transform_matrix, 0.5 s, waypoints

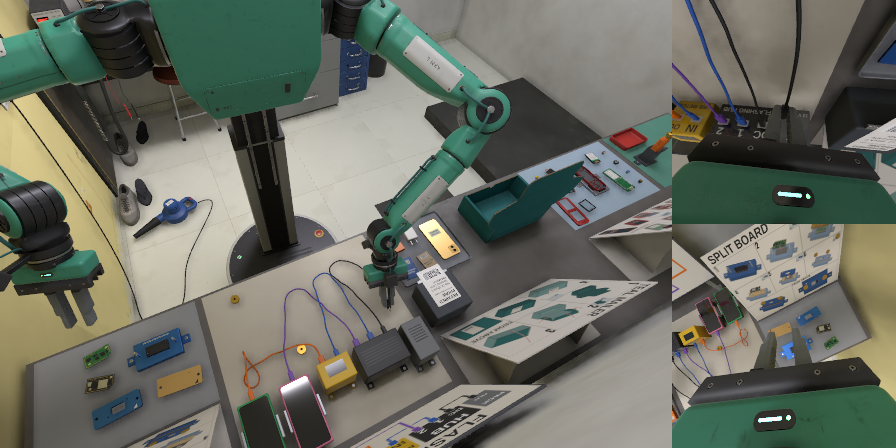R 533 -425 1206, 48 -10 -87, -22 -98 -1, 23. L 580 195 884, 49 -4 -87, 7 100 -1, 10. Base. Camera 892 -94 1816, -53 22 -82, 35 94 2
right matrix: 0.849 -0.218 0.482 0.533 -0.192 -0.976 -0.103 -0.425 0.493 -0.005 -0.870 1.206; gripper: 0.023
left matrix: -0.867 0.067 0.494 0.580 0.054 0.998 -0.040 0.195 -0.496 -0.008 -0.869 0.884; gripper: 0.010
base: 0.000 0.000 0.000

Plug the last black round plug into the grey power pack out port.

right matrix: 0.849 -0.218 0.481 0.533 -0.191 -0.976 -0.104 -0.425 0.492 -0.004 -0.870 1.205
left matrix: -0.865 -0.113 0.490 0.610 -0.101 0.994 0.050 0.219 -0.492 -0.007 -0.870 0.877; gripper: 0.000
